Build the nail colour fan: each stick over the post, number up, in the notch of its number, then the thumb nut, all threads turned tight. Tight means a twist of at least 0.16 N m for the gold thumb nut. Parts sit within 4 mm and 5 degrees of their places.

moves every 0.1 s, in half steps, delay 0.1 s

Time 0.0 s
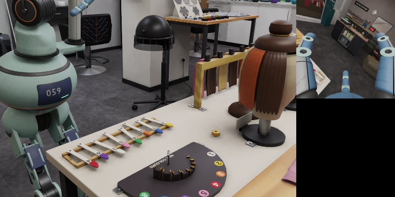C522 R458503453472507404404501529142t500418647i571541647m429541647e419434519

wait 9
Rt500501500i499500500m501500500
R500494500t500512500i490494500m510494500
R500490500
R500492500t500511499i491495499m509495499
Rt500507499i491495499m509495499
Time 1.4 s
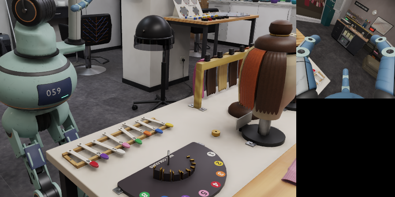C522 R458502453472507404404501529129t500428647i563536647m437536647e418434519

Rt500506500i490495500m510495500
Rt500505500i490494500m510494500
Rt500506500i489494500m511494500
Rt500507500i490494500m510494500
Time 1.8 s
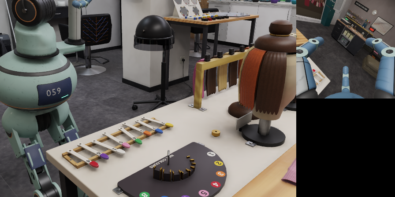C522 R458502453472507404404501529104t500437647i551529647m449529647e417434519

Rt500508500i490494500m510494500
Rt500508500i490494496m510494496
R498504499501502498500t500508500i490494493m510494493
R494512499503504490500t500509500i489494488m511494488
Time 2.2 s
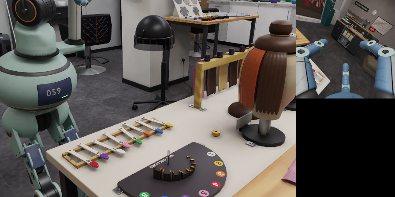C522 R458502453471507404404501529078t500446646i538522645m462522645e418434519

R488526497507510481500t500510499i489494489m511494489
R481542496511518469500t500512494i490494493m510494493
R476558498513524457500t500512490i491494497m509494497
R473570503512532447500t500512488i495497499m505497499
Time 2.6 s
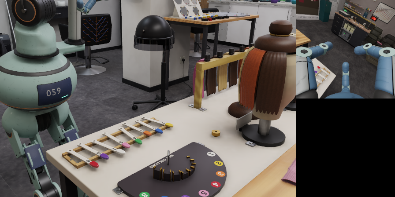C522 R455508453466515407408513536053t500457645i526515633m474515633e419434519

R472582509513544438500t500511492i495497500m505497500
R474590517512554431500t500508495
R479594525509564424500t500506498i498499500m502499500
R485598533504576417500t500505500
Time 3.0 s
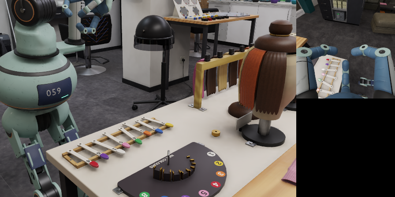C522 R449526455453541422436544563034t500472633i520511633m480511633e422436516

R499594538500586417500t500502501
R514590543496598419500t500503500
R530582540496604424500
R542574536493610429500
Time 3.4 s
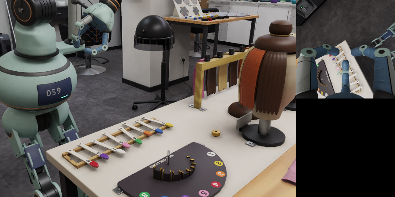C522 R449550465450576459530559575029t500476633i519511633m481511633e426437513

R551560527491612435500t500501500
R559550518493612440500
R563540506493610448500
R560530496495602456500
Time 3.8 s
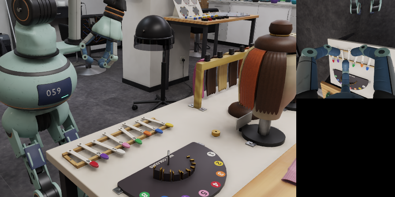C522 R459562471467593486590536525029t500478633i519511633m481511633e429440508

R558520487497596461500
R549514482497582468500
R539510481498566476500
R531506483499550481500
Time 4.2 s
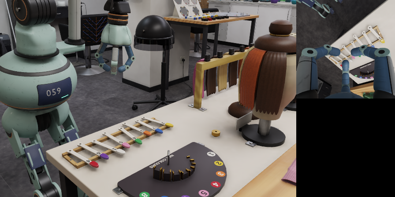C522 R474567469492600499587507451029t500478633i519511633m481511633e430442503

R519502488501534487500
R508502493500518493500
R504500498
hold
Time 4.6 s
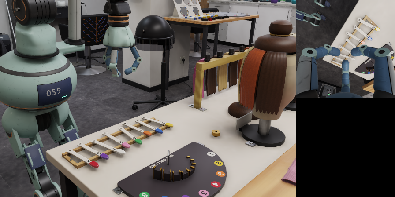C522 R477568466500600500574500433029t500478633i519511633m481511633e430442502

hold
R487494490
R471490474500498500500
R450494455500496500500
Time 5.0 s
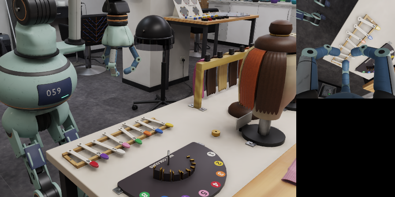C522 R477567466500600500575500434029t500478633i519511633m481511633e430442502

R434504439500494500500
R426524432500494500500
R426544432500494500500
R436564440500494500500
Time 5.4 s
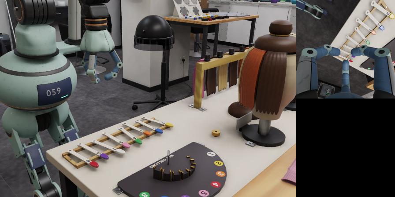C522 R464569454500600500577500436029t500478633i519511633m481511633e426442497

R443580446499494502500
R457588459499494502500
R467590469
R480568482497496501500
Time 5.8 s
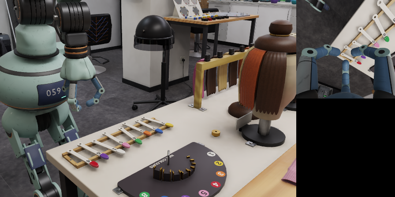C522 R451585442500600501580500440029t500478633i519511633m481511633e428450483

R491546492
R496522500
R497508501
hold
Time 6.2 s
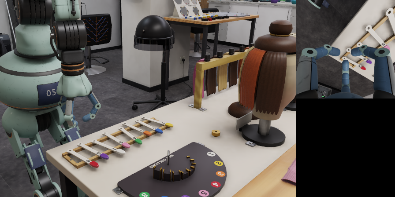C522 R449596440500600500581500441029t500478633i519511633m481511633e431457476

R500500500
hold
B503505500
B507513500
B511521500
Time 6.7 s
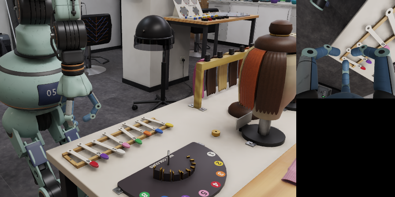C522 R449596440500600500581500441029t500478633i519511633m481511633e432457476

B514526501
B516529501
B516529500
B514525500
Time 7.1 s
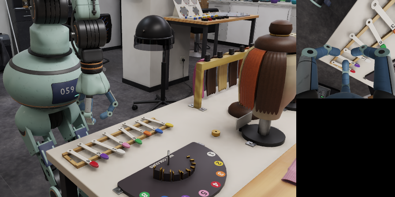C522 R462596445500600500581500442029t500478633i519511633m481511633e443457480

B510519500
B505510500
hold
hold
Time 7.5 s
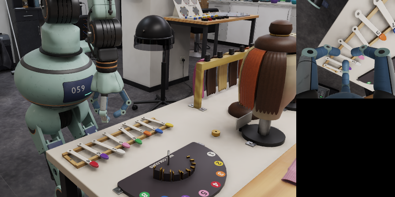C522 R470596448500600500581500441029t500478633i519511633m481511633e452457483

hold
hold
hold
hold
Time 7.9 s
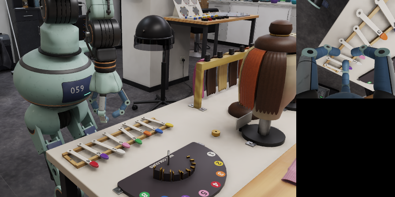C522 R469596447500600500581500442029t500478633i519511633m481511633e452457483

hold
R488492489
R476490477500498500500
R463514465
R457540459500498500500
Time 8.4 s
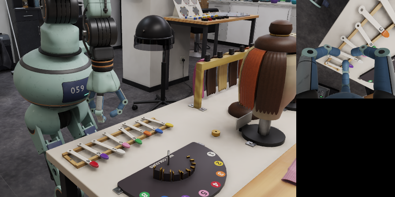C522 R467595445500600500581500442029t500478633i519511633m481511633e450456483

R468548468500498500500
R486540485500498500500
R496522495
R498506499
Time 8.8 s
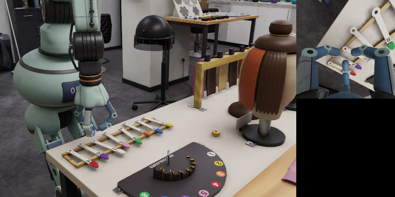C522 R460604438500600500582500443029t500478633i519511633m481511633e449463474

hold
hold
R499512502
R499524502
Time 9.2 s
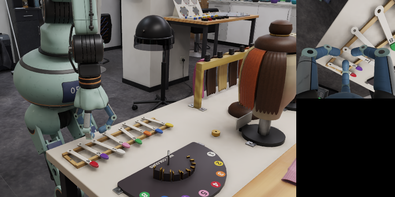C522 R460604438500600500582500443029t500478633i519511633m481511633e449464474

R500528500
R500526500
R499522502500502500500
R500514500
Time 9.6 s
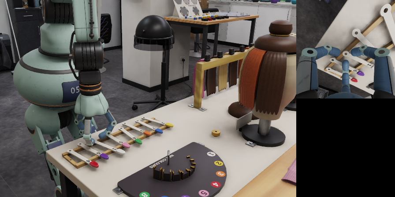C522 R460610439500600500582500443029t500478633i519511633m481511633e450468471

hold
R500504500
Rt500505500i496498501m504497500
hold
Rt500505500m504498500
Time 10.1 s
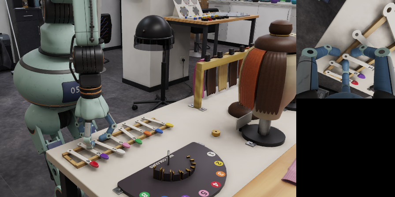C522 R460612439500600500582500443027t500479633i518510632m482511633e450469470

Rt500504500i497498501m505498500
Rt500504500i497498501m505498500
Rt500504500i497498501m504497500
Rt500504500i497498501m500499500
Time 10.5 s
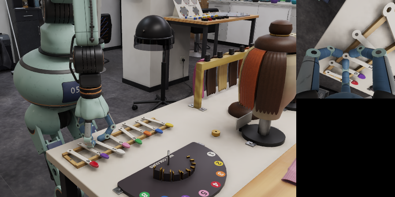C522 R460612439500600500582500443017t500484633i514508632m486508633e450469470

Rt500500499i500500501m501499499
Rt500501498i498499499m504497497
Rt500503497i495497497m508495495
R497502501t500505497i494496496m509495494
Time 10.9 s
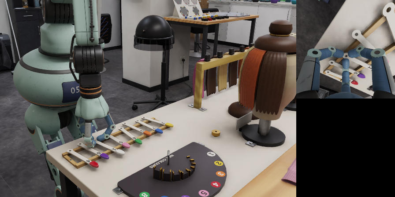C522 R460611438500600500582500443013t500486632i513508632m487508633e450469470

R497496501
R499488502t500504498
R499482502i493498496
R500478500m506496496
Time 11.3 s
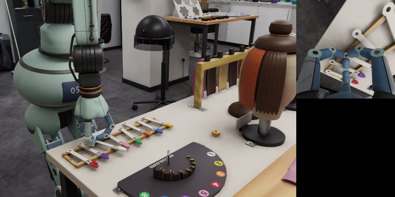C522 R460610439500600500582500443011t500488632i513506632m489507632e450468471

R501476498m504497498
R500478500i492497495
R500486500m504498499
R500496500
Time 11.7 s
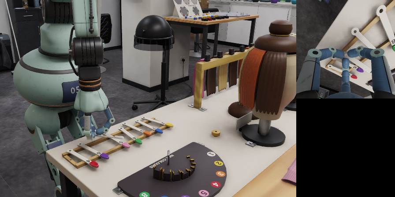C522 R460606438500600500582500443010t500488632i513507632m490506631e449465473

hold
hold
R493494508506498506500
R487492515509496512500
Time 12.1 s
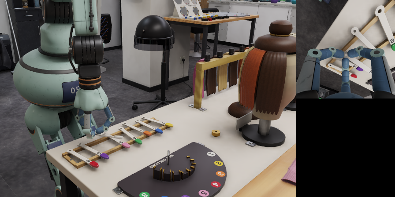C522 R460605438500600500582500443010t500488632i513507632m490506631e449464473

R487508515512496516500
R490528510512498516500
R495532504508500509500
R499524502i492497494m504499499
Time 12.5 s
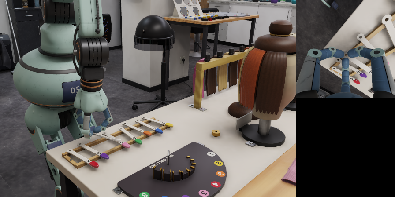C522 R457607442490599508583513445010t500488632i513507632m490506631e451467472

R499514502
R500510500t500503498i494497495m503500499
Rt500501499i498499498m501500499
Rt500499500i501501500m499500500
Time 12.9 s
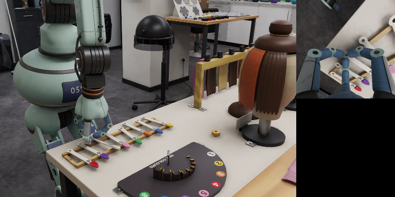C522 R457610442488599510582515445010t500488632i513507632m490506632e452470470

Rt500497500i503502500m497501500
Rt500494500i505503500m496503500
Rt500492500i507505500m492505500
Ri504503501m494504501
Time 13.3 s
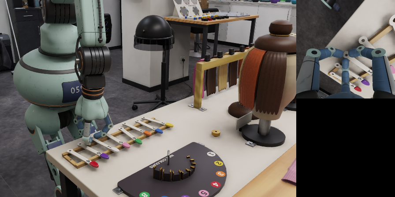C522 R457611442489599509582515445015t500485632i515508632m487507631e452470470

Rt500496500
hold
hold
R500498500m498501501
R500488500
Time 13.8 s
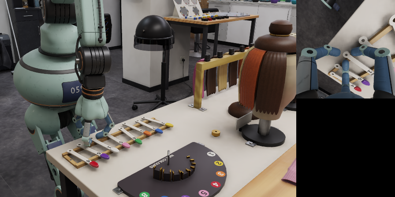C522 R457611442489599509582515445027t500478632i519511633m482510632e452470470

R500478500498500499500m499501501
R499466502493506492500
R498462503487512486500
R500478504486512485500
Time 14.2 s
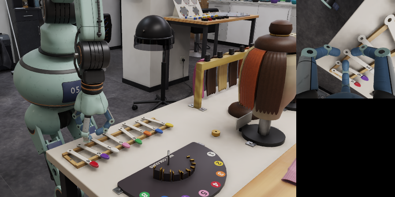C522 R457607442491599507582511443029t500478632i519511633m481511633e450466472

R500498504491508488500
R499506502494504494500
hold
R502500501500500500500
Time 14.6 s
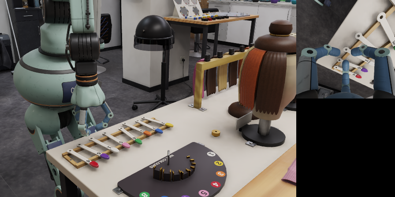C522 R457604442500600500578500438029t500478632i519511633m481511633e448462475

hold
R500500500
R500502500
R500514500500504500500
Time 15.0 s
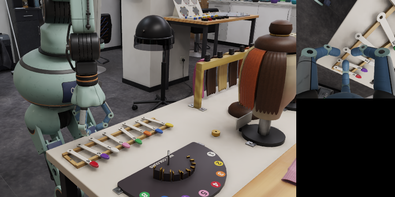C522 R457604442500600500578500438029t500478632i519511633m481511633e448462475

R500524500500506500500
R500528500
R500526500500502500500
R500522500
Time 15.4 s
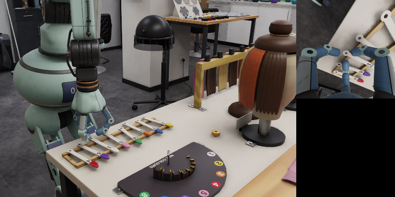C522 R457608442500600500577500436029t500478632i519511633m481511633e449465473

R500514500
R500508500
hold
R500504500
Rt500505500i496498500m504498500
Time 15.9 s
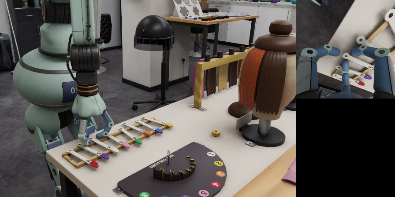C522 R457611442500600500576500435028t500478632i519511632m481511632e449467471

hold
Ri496498500
Rt500504500i496498501m503498501
Ri496498500m503498501
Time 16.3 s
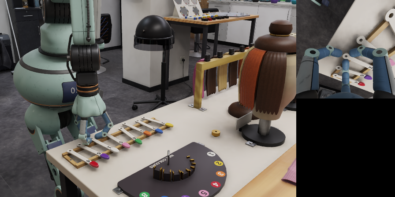C522 R457612442500600500576500435020t500482632i516509632m484509631e449468471

Rt500503500i496498500
Rt500504500i496498500m503498501
Rt500504500i500501500m499501501
Rt500500499i499500499m500500501
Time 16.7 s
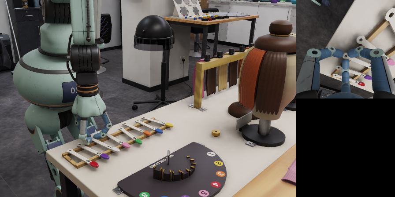C522 R457612442500600500576500435013t500486633i512507633m487507632e449468471

Rt500501498i496498496m503498498
Rt500502497i492495495m506497497
Rt500504497m507496496
Rt500503498i494497497
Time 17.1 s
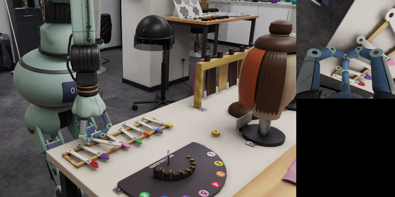C522 R457612442500600500576500435010t500487631i510505631m487507631e449468471

R500494500i495499498
R500488500
R500482500
R500478500i496500499
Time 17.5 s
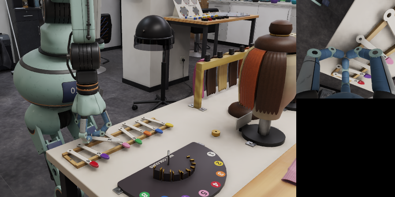C522 R457610442500600500576500435010t500487631i510505630m487507632e449467471

R500476500
R500478500m507496495
R500488500m507496494
R500496500
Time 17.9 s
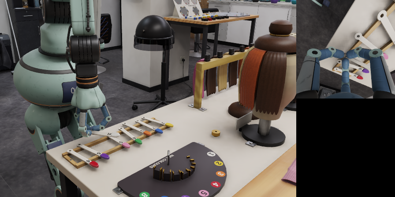C522 R457605442500600500576500435010t500487631i510505631m487507632e448463474

hold
hold
R504508500508500507500i496500499
R508518498513500514500m508496494
R506522497512500516500
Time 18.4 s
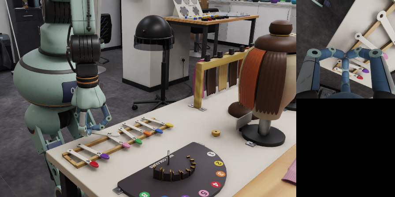C522 R457606442498600502576503435010t500487631i510505631m487507632e449464474

R504522498507500511500
R500518500504500505500m508495493
R500512500t500502499i497500500m506496495
R500506500t500501500i499500500m502499499
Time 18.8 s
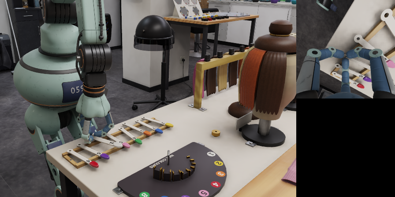C522 R458610442490599508576513436010t500487631i510505631m487507632e452469471

Rt500499500i501500500m499501500
Rt500497499i503501499m497502500
Rt500494499i504503499m495504500
Rt500493501i508505501m493505501
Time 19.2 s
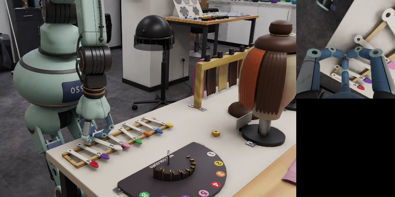C522 R458611442490599508576513436012t500486631i511506631m486507632e452470470

Rt500494501m496503500
Rm498501500
Rt500498501
Rm500500501
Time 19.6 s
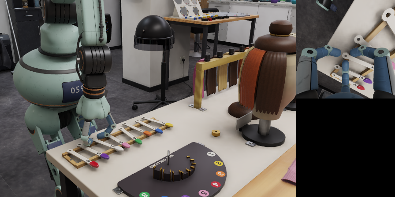C522 R458611442490599508576513436027t500479632i518510632m481511632e452470470

hold
R500502500495498493500
R497504501489496487500
R497506501489496487500
R496506500491496488500m500501501
